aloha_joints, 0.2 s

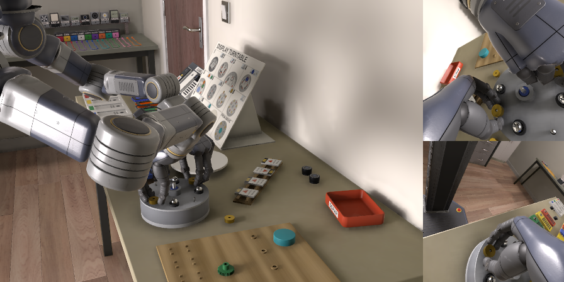R joints 29 72 -98 84 109 -74 -84, 375 -34 65, 0 -1 -100, -70 72 0, 22, tips 16 29 124, 24 67 126, 6 65 125, -10 43 56, -22 42 51. L joints 43 55 -89 97 55 -58 0, 475 50 65, 0 0 -100, -62 79 0, 21, tips 15 -28 124, 24 -65 126, 6 -63 125, -10 -43 56, -22 -42 51. Torso joints 588. Base. Camera 345 -1062 596, 15 92 -36, 99 -17 -2
[0.756, 0.959, -1.553, 1.700, 0.962, -1.015, 0.003, 0.22, 0.015, -0.028, 0.124, 0.024, -0.065, 0.126, 0.006, -0.063, 0.125, -0.010, -0.043, 0.056, -0.022, -0.042, 0.051, 0.507, 1.251, -1.710, 1.470, 1.910, -1.297, -1.475, 0.23, 0.016, 0.029, 0.124, 0.024, 0.067, 0.126, 0.006, 0.065, 0.125, -0.010, 0.043, 0.056, -0.022, 0.042, 0.051, 0.588, 0.000, 0.000, 0.000]

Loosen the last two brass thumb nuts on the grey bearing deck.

[0.704, 1.040, -1.529, 1.542, 1.357, -1.024, -0.548, 0.27, 0.015, -0.026, 0.124, 0.024, -0.067, 0.126, 0.006, -0.066, 0.125, -0.010, -0.044, 0.055, -0.021, -0.042, 0.051, 0.651, 1.242, -1.766, 1.627, 1.807, -1.065, -1.126, 0.26, 0.016, 0.028, 0.124, 0.024, 0.068, 0.126, 0.006, 0.067, 0.125, -0.011, 0.042, 0.056, -0.022, 0.041, 0.051, 0.589, 0.000, 0.000, 0.000]
